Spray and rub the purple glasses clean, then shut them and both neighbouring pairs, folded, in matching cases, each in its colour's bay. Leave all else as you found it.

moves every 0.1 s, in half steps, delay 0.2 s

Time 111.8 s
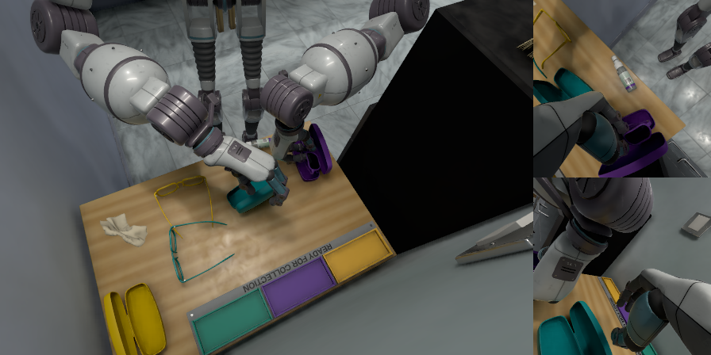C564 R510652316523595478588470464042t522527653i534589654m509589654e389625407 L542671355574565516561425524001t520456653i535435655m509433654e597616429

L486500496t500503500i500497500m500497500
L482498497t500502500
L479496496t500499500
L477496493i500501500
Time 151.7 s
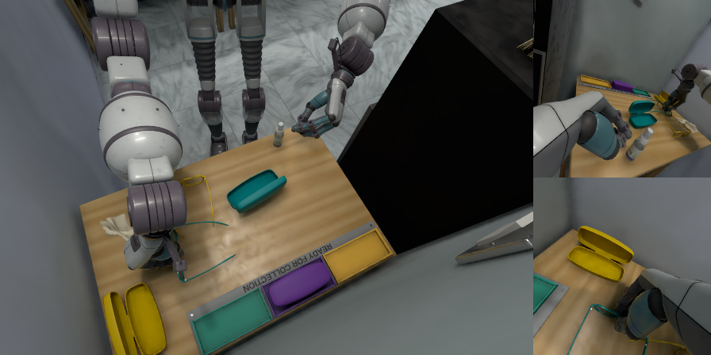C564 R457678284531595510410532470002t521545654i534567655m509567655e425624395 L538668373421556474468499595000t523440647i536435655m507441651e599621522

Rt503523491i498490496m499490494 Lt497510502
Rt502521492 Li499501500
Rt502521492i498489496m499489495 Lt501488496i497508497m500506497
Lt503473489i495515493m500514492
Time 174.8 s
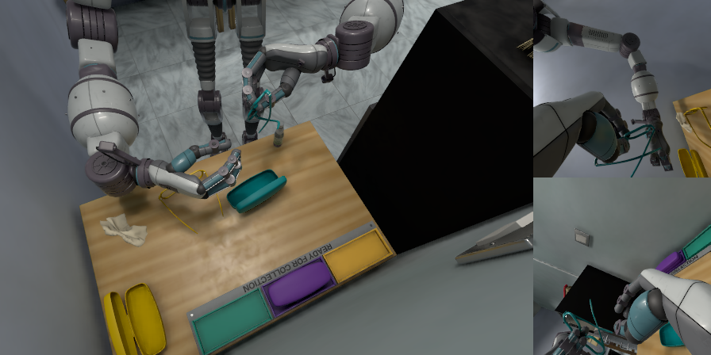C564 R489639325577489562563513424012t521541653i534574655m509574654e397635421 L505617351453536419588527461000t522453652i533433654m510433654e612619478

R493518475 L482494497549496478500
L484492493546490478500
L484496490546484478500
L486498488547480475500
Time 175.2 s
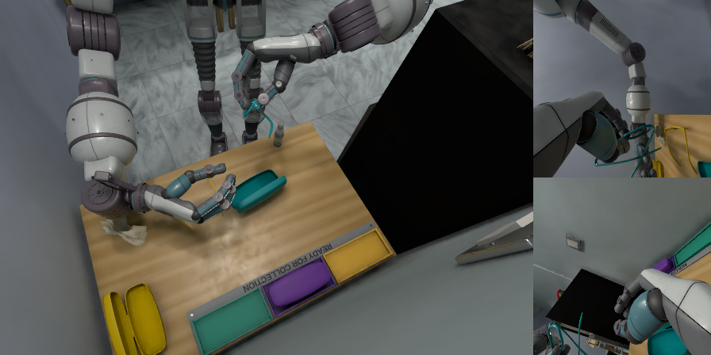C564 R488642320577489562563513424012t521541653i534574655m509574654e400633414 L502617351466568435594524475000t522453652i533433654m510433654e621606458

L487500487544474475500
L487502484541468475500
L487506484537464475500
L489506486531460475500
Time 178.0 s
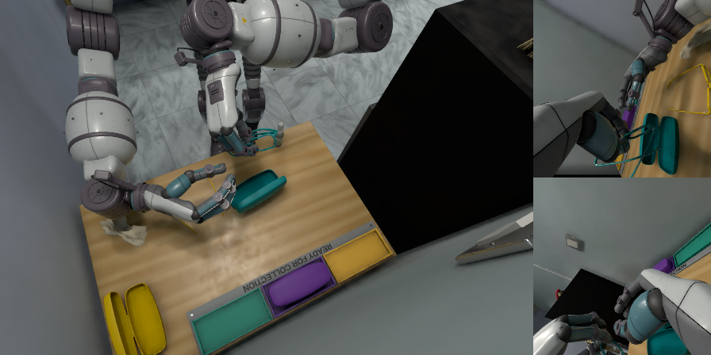C564 R488642320578489562563513423012t521541653i534574655m509574654e400633415 L502639336552583478502524597000t522453653i533433654m510433654e575626424

L507538492449476507500e489526540
L507542492449478510500e490524539
L507548489448482511500e489522537
L508556488448486511500e489522537
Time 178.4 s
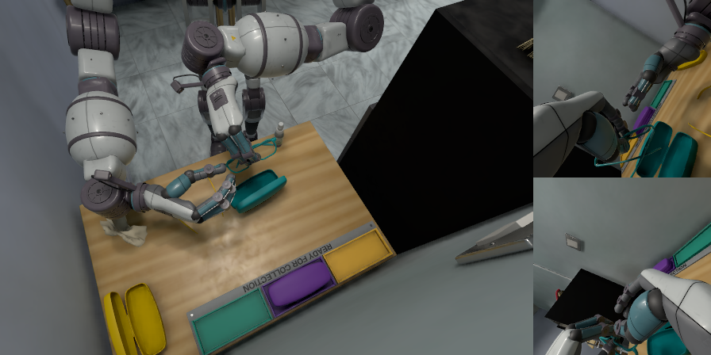C564 R488642320578489562563513423012t521541653i534574655m509574654e400633415 L503646334552575459483556581000t522453653i533433654m510433654e572631432

L508554488450490512500e488518530
L507546492461492509500e488514520
L505528493474496506500
L502516499487498503500
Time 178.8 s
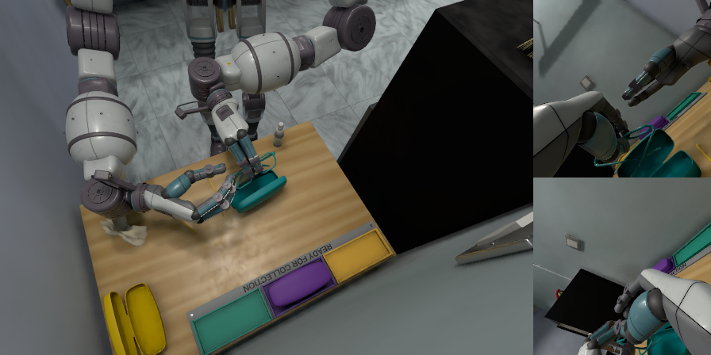C564 R488642320578489562563513423012t521541653i534574655m509574654e400633415 L505655331551563442473576559000t522453653i533433654m510433654e570635438

hold
hold
hold
L502516499497500497500
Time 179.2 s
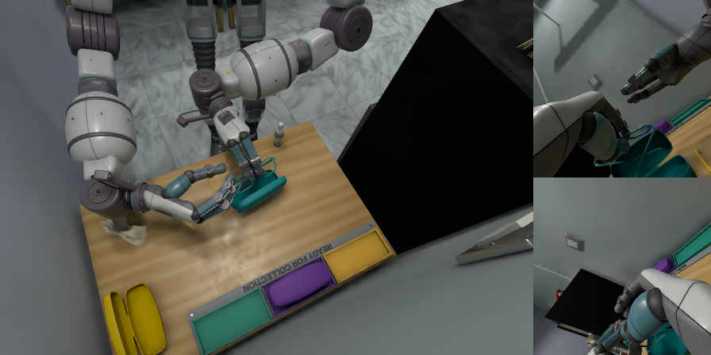C564 R488642320578489562563513423012t521541653i534574655m509574654e400633415 L505657330550561438472579554000t522453653i533433654m510433654e569636439

L500532497493500495500
L500542497492500493500
L500538497491500495500
L502536499493500495500
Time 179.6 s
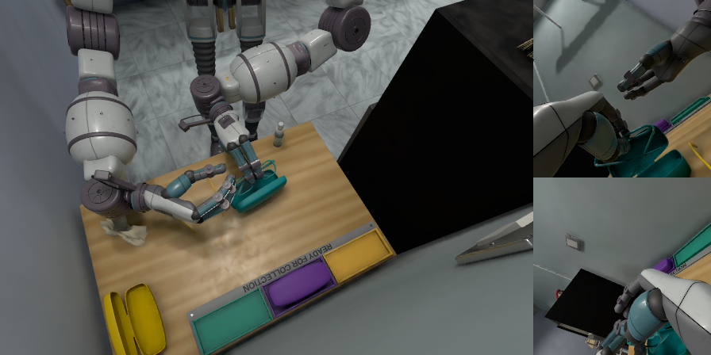C564 R488642320578489562563513423012t521541653i534574655m509574654e400633415 L505663330553556436474582551000t522453653i533433654m510433654e567637439

L502532499e489500496
L500528497499500498500e491500495
L502522496e493500498
Le496502501
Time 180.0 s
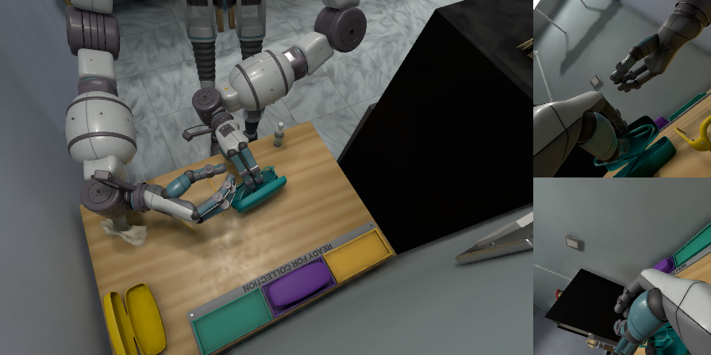C564 R488642320578489562563513423012t521541653i534574655m509574654e400633414 L505670329554553434476584548000t522453653i533433654m510433654e565637439

L502502499t500481492i498509496
hold
hold
L500498500t500485495i499507498m498509496
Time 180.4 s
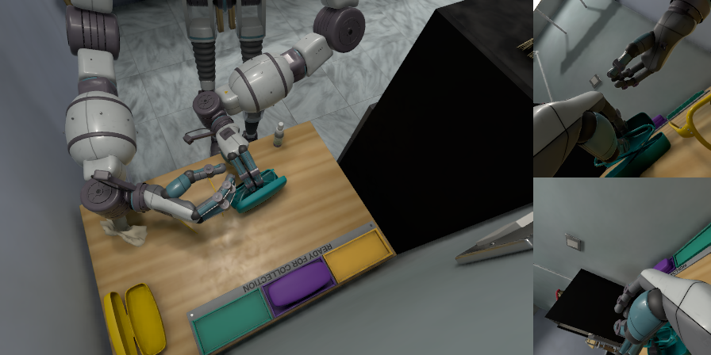C564 R488642320578489562563513423012t521541653i534574655m509574654e400633415 L506671329554553434476584548000t522453652i533433654m510433654e564637439

L500496500t500495499i500502500m499503499
Lt500501500i500499500m501500500
L500498500m501499500
L497498503
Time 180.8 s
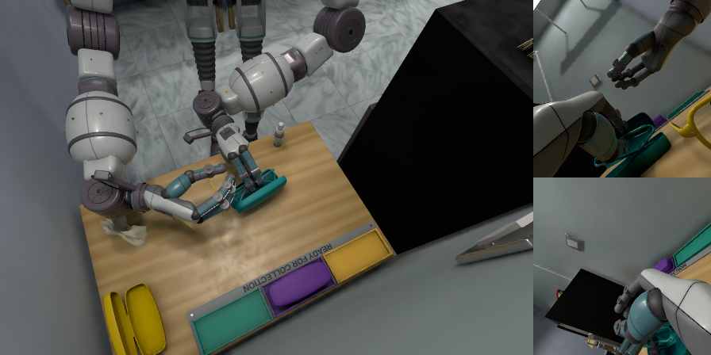C564 R488642320578489562563513423012t521541653i534574655m509574654e400633415 L506670329554553434476584548002t522455653i534432655m509432655e564637439

L493498508t500500499i500499500m500499500
L492500512t500502500i500498500m500498499
L492500512i500498500m500497499
L490498516m500498500
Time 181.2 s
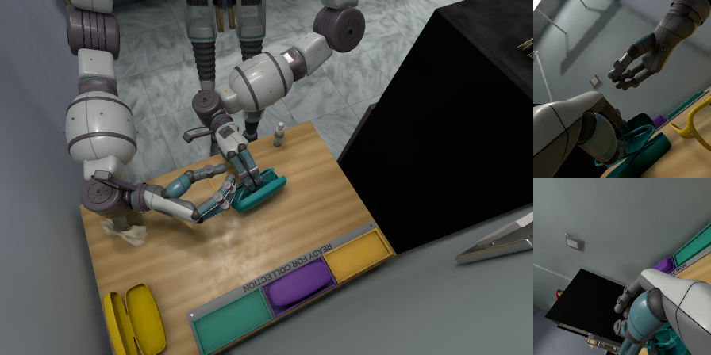C564 R488642320578489562563513423012t521541653i534574655m509574654e400633415 L505670331554553434476584548005t522456652i533430654m510431655e564637440

L487496518
L485496520
L485496520m500501500
L490494516
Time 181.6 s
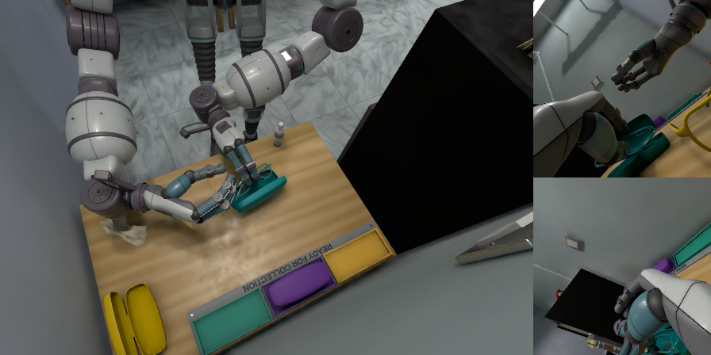C564 R488642320578489562563513423012t521541653i534574655m509574654e400633415 L502669335554553434476584548008t522457653i533429654m510428655e563638442

L495492509t500499500
hold
L498500501
Lt500498499
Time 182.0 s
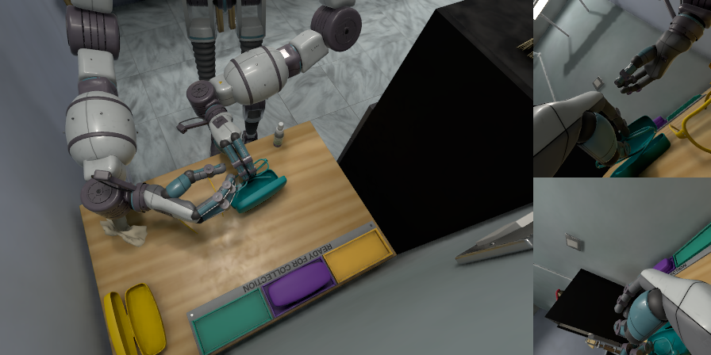C564 R488642320578489562563513423012t521541653i534574655m509574654e400633415 L501668336554553434476584548008t522458653i533429654m510429655e563639443

Lm500501499
hold
hold
hold
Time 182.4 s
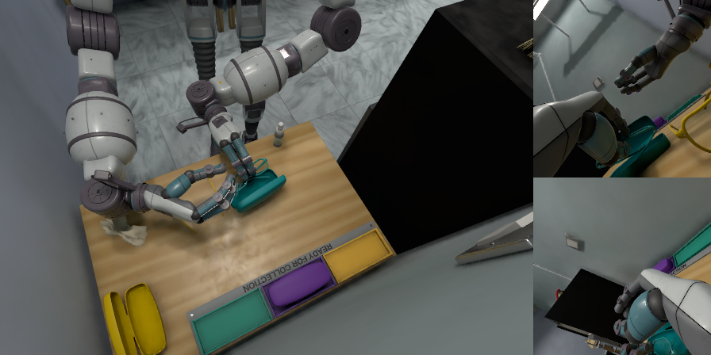C564 R488642320578489562563513423012t521541653i534574655m509574654e400633415 L500668336554553434476584548008t522457653i533429654m510429654e563639443

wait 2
L505500491t499501500i500501500m499500500
L513502482t499502500i500504500e506494488
L516504479e507494487
L515506480t500501500i500505500e505496491
